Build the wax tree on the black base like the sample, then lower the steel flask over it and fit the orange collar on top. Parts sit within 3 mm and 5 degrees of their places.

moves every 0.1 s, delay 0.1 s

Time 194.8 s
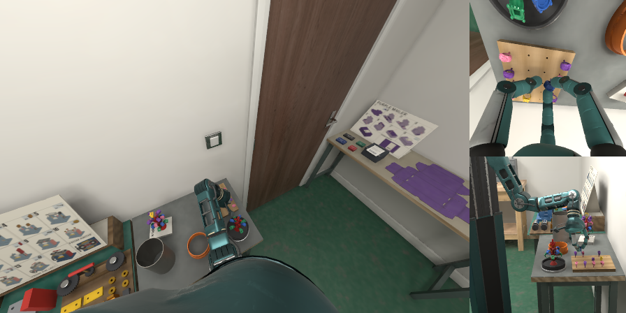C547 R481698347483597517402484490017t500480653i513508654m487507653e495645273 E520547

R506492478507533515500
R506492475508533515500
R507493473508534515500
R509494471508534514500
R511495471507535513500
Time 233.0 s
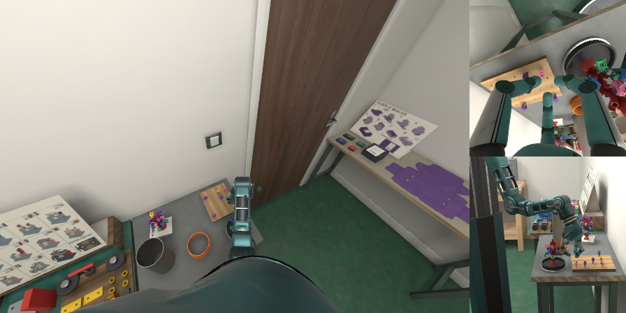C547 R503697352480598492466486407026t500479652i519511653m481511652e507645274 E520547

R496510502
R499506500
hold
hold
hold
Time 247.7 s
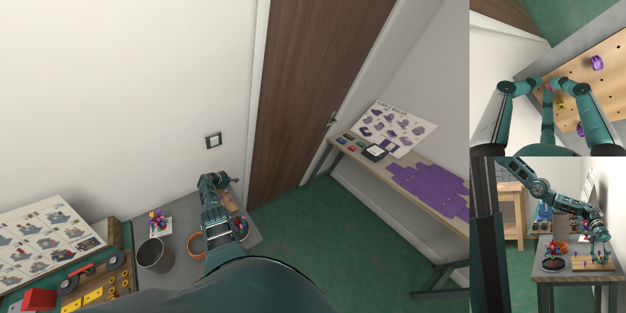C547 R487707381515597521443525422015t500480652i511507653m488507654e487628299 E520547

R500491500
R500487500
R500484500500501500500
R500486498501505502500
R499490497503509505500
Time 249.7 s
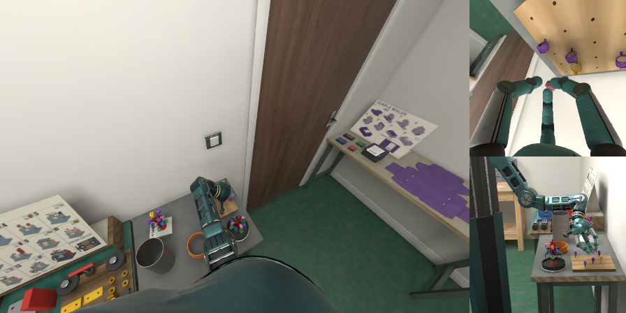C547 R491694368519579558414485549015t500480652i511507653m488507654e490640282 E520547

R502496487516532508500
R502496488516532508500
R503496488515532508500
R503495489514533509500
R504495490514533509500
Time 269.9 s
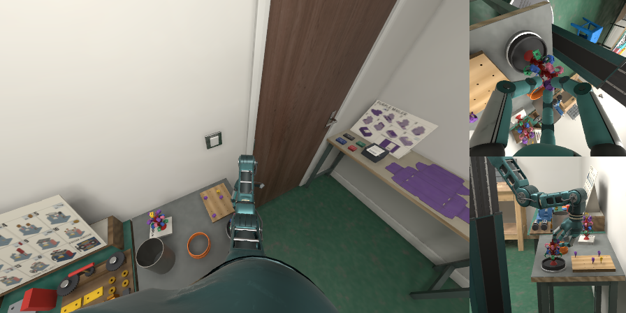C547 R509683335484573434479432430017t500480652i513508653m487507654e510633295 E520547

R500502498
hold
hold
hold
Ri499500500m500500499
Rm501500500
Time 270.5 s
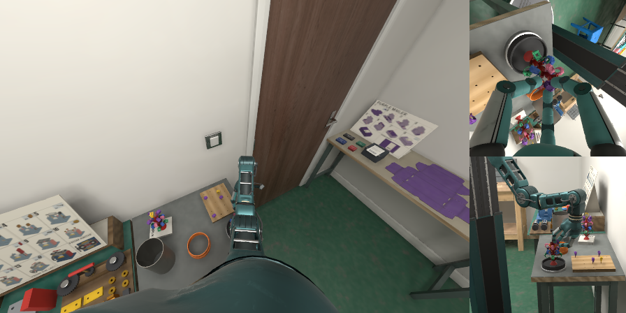C547 R509683335484573434479432430017t500480652i513508653m487507653e510634295 E520547

Rt500499500i501501500m499500500
Rt500498500i502501500m499501500
Rt500497500m498501500
Rt500496500i503502500m497502500
Rt500498500i503502500m497502500
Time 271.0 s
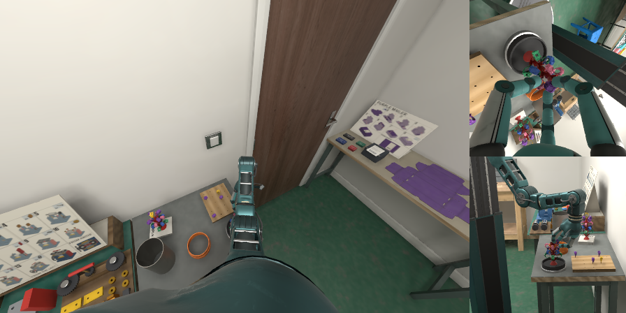C547 R509683334484573434479432430021t500478652i515509654m485509654e510634295 E520547

Rt500501500i504502499m496502499
hold
hold
R500499501
R500498502
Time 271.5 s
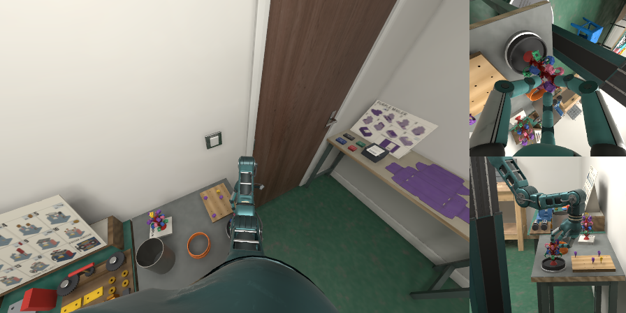C547 R509683334484573434479432430027t500478652i519511653m481511653e510634295 E520547

R501497503
R501495504
R501493507
R501491509
R497493511503499500500
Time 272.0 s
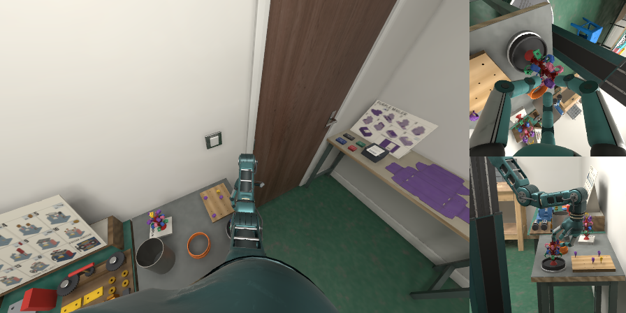C547 R509681337484573434479432430027t500478652i519511653m481511653e510632297 E520547

R490498511506498500500
R481504513509497501500
R474509514512496501500
R466513517514495501500
R459515520515495501500
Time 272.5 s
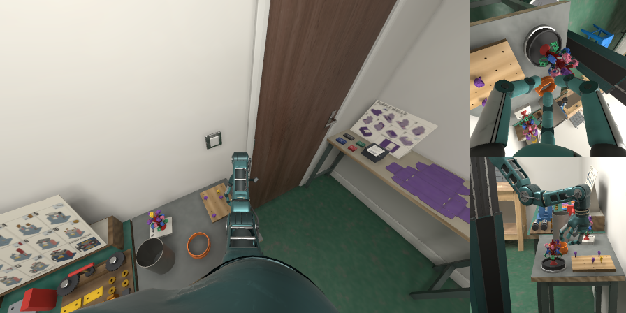C547 R499683345487583446484444419027t500478652i519511653m481511653e505633296 E520547

R455516523516495502500
R453518524518494502500
R453518524518494502500
R453518523518495502500
R457516521517495502500
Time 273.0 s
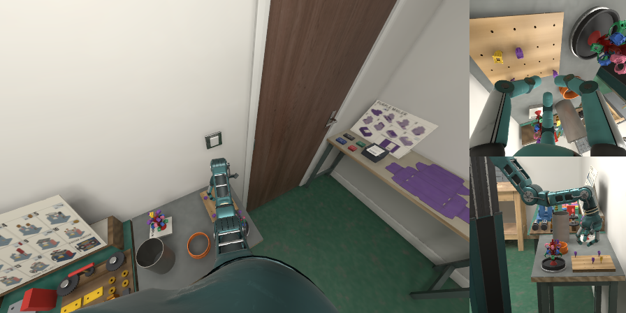C547 R475692358488595471494470405027t500478652i519511653m481511653e495634293 E520547

R462515519516495501500
R469513516515495501500
R476511511512496501500
R485511506508498501500
R493511502
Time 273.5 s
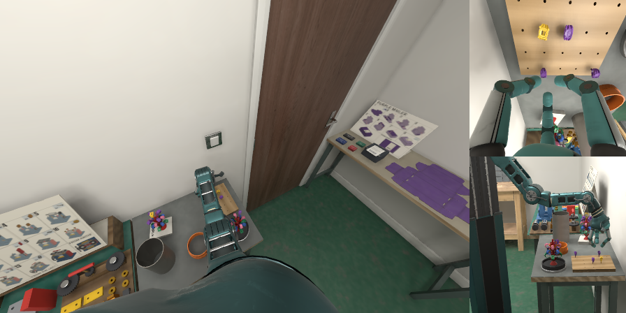C547 R461698365488599491502491400027t500478652i519511653m481511653e490635291 E520547

R498509500
hold
R500501500
hold
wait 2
R499504500501502500500t500501500i498499499m502499499
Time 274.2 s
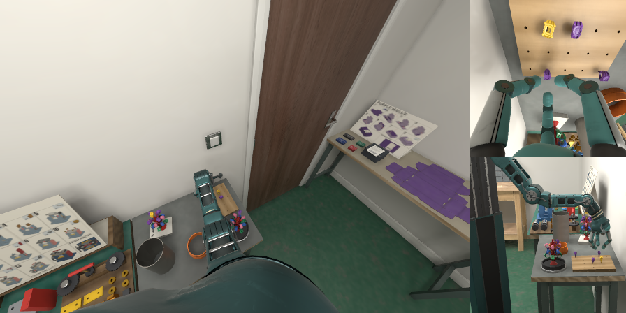C547 R460701365488599493502493400027t500478652i519511653m481511653e489635290 E520547

R498509500501503500500t500504498i494496497m506496497
R498513500500503500500t500501500i498499499m501499499
R499512500500502500500t500503499i496497498m504498498
R499511500500502500500t500505498i494496497m506496497
R499508500t500507497i491495496m509495496
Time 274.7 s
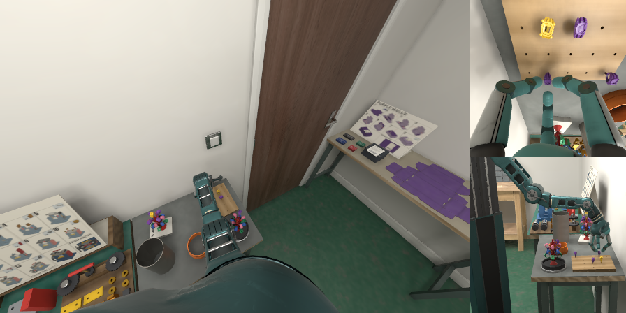C547 R459706365488599494498493400020t500481651i515509651m485509651e489634291 E520547

R499504500t500498501i503502502m497502502
Rt500498501i503502502m496502502
Rt500501500i499500500m499501501
Rt500506498i493496497m506497497
Rt500503501i497499500m497502502
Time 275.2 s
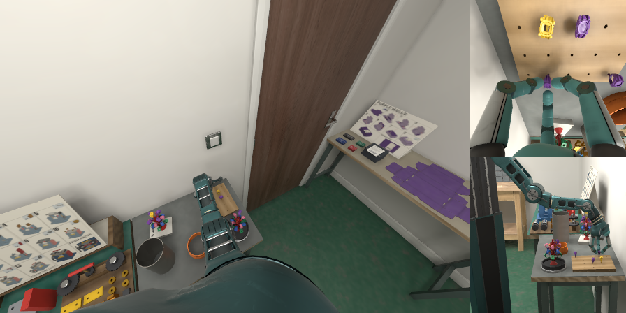C547 R459708365488599494497493400013t500484651i512507650m488507650e488634291 E520547

Rt500502501i497499500
Rt500503501
Rt500503501i497498500
hold
Rt500503501
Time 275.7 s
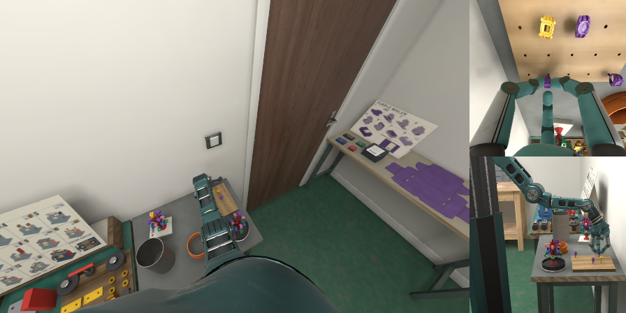C547 R459708365488599494497493400016t500485653i512507652m483510652e488634291 E520547

Rt500504500i497498500
hold
hold
hold
Rt500497499i503501500
hold
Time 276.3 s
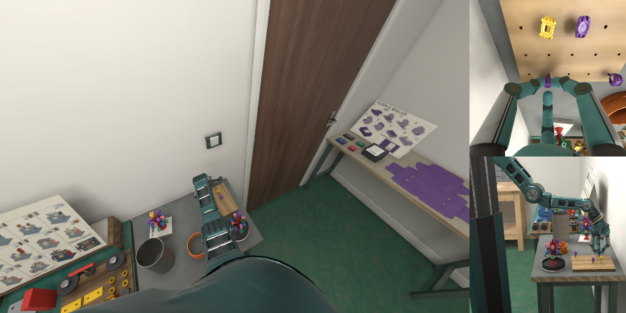C547 R459707366488599494497494400016t500486654i513507653m483510652e488634291 E520547

Rt500497499
Rt500497499i503501500
Rt500497499
Rt500497499i503501499
Rt500496500i503501500
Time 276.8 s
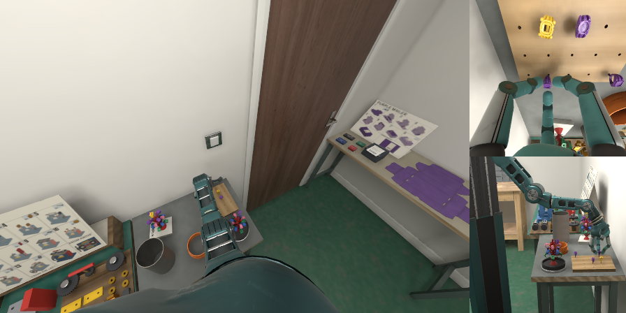C547 R459708365488599494497493400022t500481653i516509653m483510652e488634291 E520547

Rt500496500
Ri503502500
hold
hold
hold
R499500500499501497500
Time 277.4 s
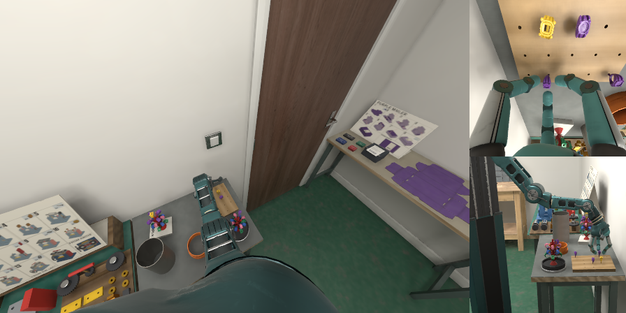C547 R459708365488599494497493400028t500476652i520512653m483510652e488634291 E520547

R498500501498503495500
R497500501497503494500
R497500501497503494500
hold
R499499500500501498500
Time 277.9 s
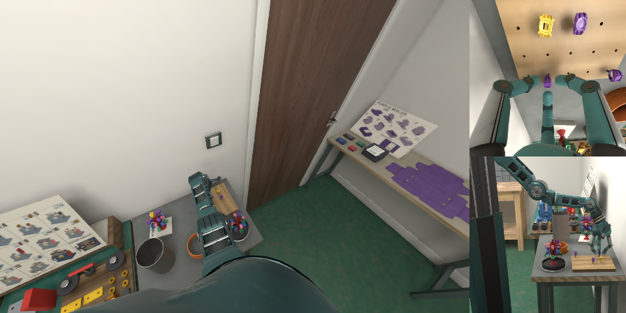C547 R458708365495599490493490401028t500476652i520512653m483510652e484630295 E520547

hold
hold
Rt500503501i497499500
hold
Rt500503501
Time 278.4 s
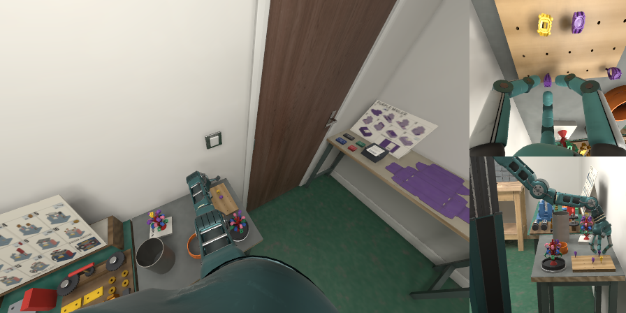C547 R458708365497599491492490401028t500477653i520512653m483510652e483629296 E520547

Rt500504500i497499500
Rt500505499
Rt500506499i497499500
Ri497499500
hold
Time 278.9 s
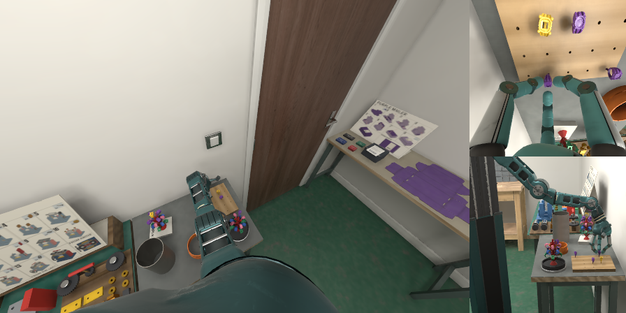C547 R458708365496599491492490401019t500484653i516509653m483510652e483629295 E520547

Ri497498500
Rt500501500
Rt500502499
Rt500503499i497498500
Rt500504499
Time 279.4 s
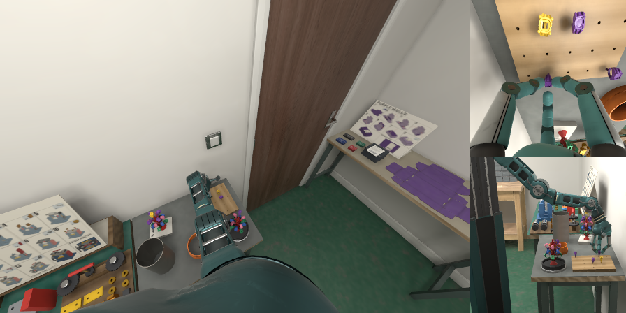C547 R458708365497599491492490401017t500485653i514508653m483510652e483629295 E520547

R501500500500500502500i496498499
R502500499501500503500i495497498
R502500498502500504500
R502500498502500504500
R502500499502500505500
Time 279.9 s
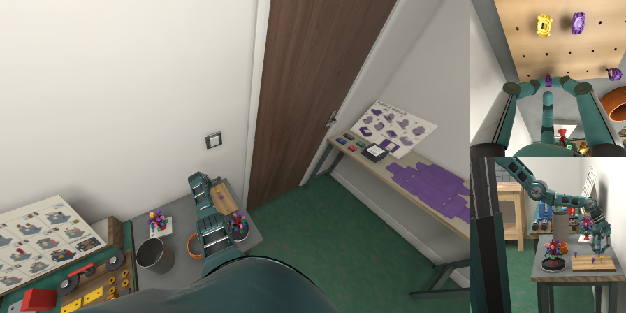C547 R458708365493599492492491401016t500486653i514508654m483510652e485631293 E520547

R502500500502500504500
R502499500501500503500
R501497500
R500495500
R500492500
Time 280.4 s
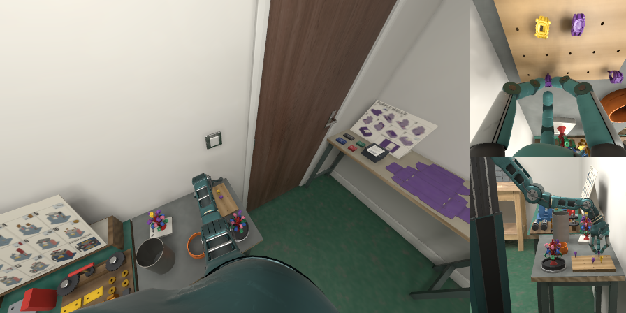C547 R459707365487599494492493401016t500486653i514508654m483510652e488634291 E520547

R500487500
R501483499500501499500
R504482495500503496500
R508483489499506492500
R513483483499510488500
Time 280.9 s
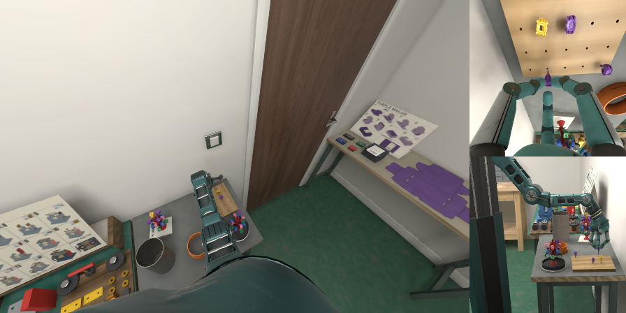C547 R460699364491599495489494401016t500486653i513508654m483510652e488636287 E520547

R519482478500514485500
R524481472501516482500
R528479468501517480500
R530478466501518480500
R531477465501519479500
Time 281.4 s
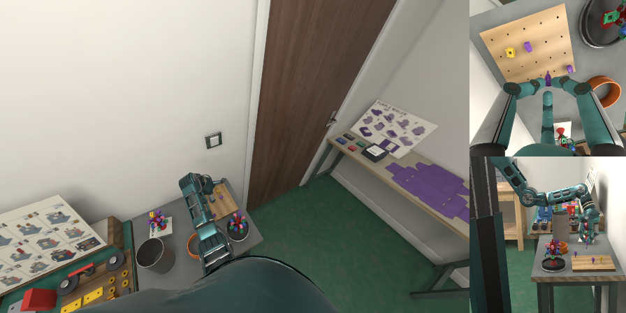C547 R471691352514599495466500406016t500486653i513508654m483510652e487640280 E520547

R530479466501519480500
R527480469501517481500
R524483473501516482500
R520486477500514483500
R516490482500512486500
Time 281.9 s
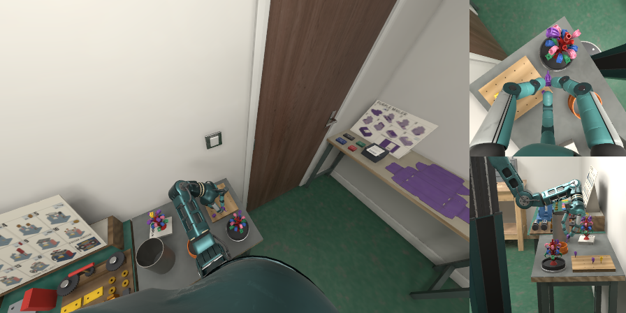C547 R486680336543590489442518421016t500486653i513508654m483510652e486643274 E520547

R512494487501509490500
R509499492501506494500
R507503495
hold
hold
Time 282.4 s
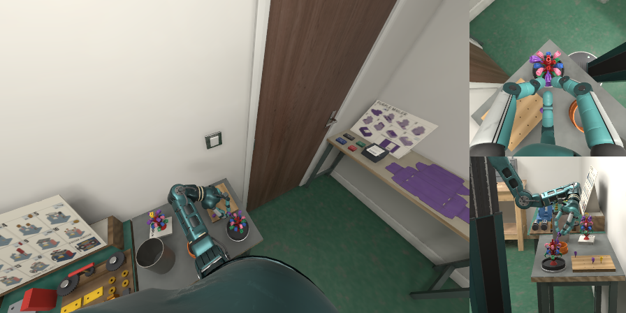C547 R492677329554582483435529430016t500486653i513508654m483510652e486643272 E520547

hold
R500500500
hold
hold
R502503500501502501500
R504506500502505501500
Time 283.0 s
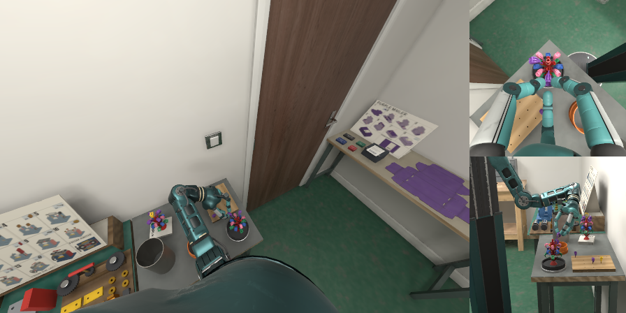C547 R492678329554582483435529430016t500486653i513508654m483510652e486644272 E520547

R505507499502504501500
R504506499
R504505499
R504504499
hold
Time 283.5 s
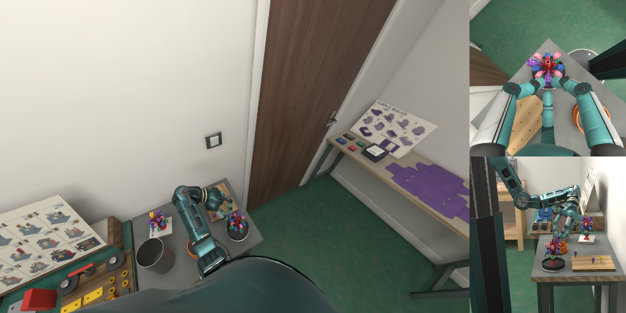C547 R494681329552583483431529433016t500486653i513508654m483510652e488644272 E520547

hold
hold
R502502499
R503504499
R504505499
R503504499
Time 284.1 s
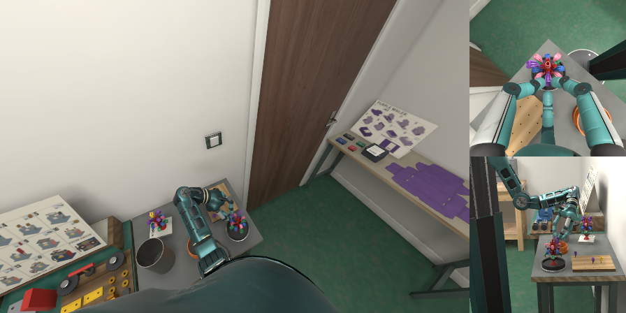C547 R495682329552583483431529433016t500487653i513508654m483510652e488644271 E520547

hold
Rt500498500i499499499
hold
Rt500497499
Rt500499499
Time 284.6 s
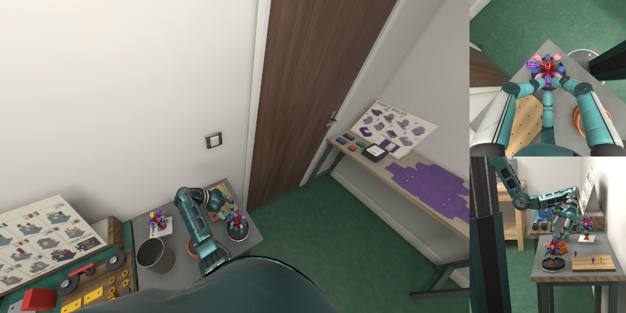C547 R496682328553583483432530433017t500485653i513508653m483510652e489645271 E520547

Rt500501500i499500500
Ri501500500
Rt500500501i501501500m499501500
Rt500499500i502501500m498501500
Rt500498500i503501500m497502500
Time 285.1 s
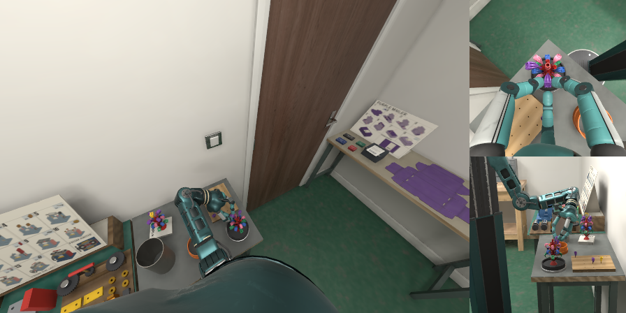C547 R496683328552583483431529433018t500484653i514508653m483510652e489645271 E520547

Rt500494500i505503500m496503500
Rt500495500m498501500
hold
Ri501500499m502499500
hold
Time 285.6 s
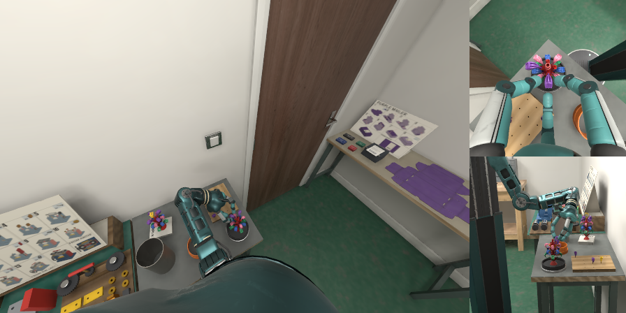C547 R496683328552583483431529433029t500478653i519511653m479512652e489645271 E520547

R500499500
R499497501
R497495501
R495493501
R494491502
R494490502501501501500
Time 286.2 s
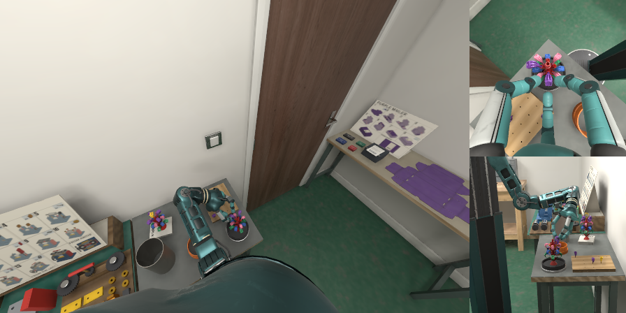C547 R495681329552583483432529433027t500478653i519511652m481511652e488644271 E520547

R496495503503503503500
R498500503505505505500
R499503503508508508500
R500504504511511511500
R500506506514514513500
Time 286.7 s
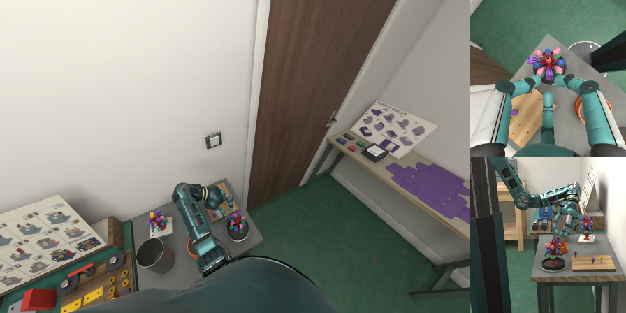C547 R493679330546588486425529440027t500478653i519511652m481511652e488644272 E520547

R501507507516516515500
R501506509518519517500
R501504511520521519500
R501503512520523519500
R502502512519524519500
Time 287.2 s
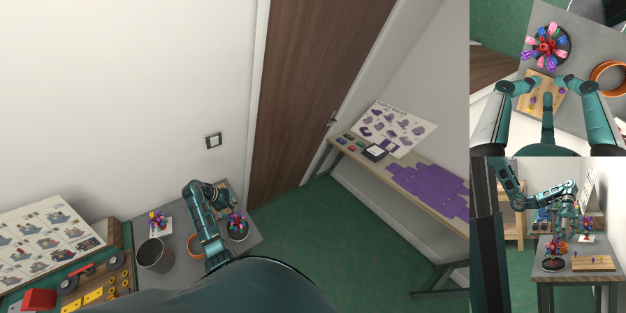C547 R492683335517598504405518473027t500478653i519511652m481511652e493646270 E520547

R502501513518524518500
R502501514518525518500
R501502514517525519500
R500504514516526520500
R499505514514527520500
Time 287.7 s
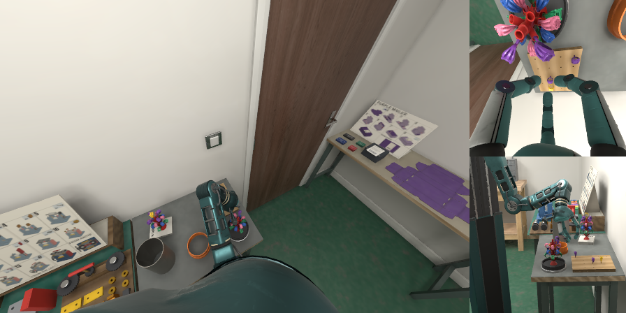C547 R492683343491592537404482521027t500478653i519511652m481511652e500648265 E520547

R499507513513528519500
R498507513511528519500
R497508512510529519500
R497508512509530519500
R498508511507530518500
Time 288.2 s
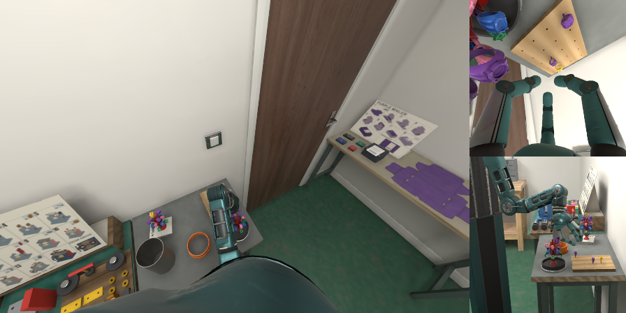C547 R491687351487578561437446555027t500478653i519511652m481511652e502649263 E520547

R498507510505531518500
R498506508504532518500
R498506507503532517500
R498506506501532516500
R497506506499532516500
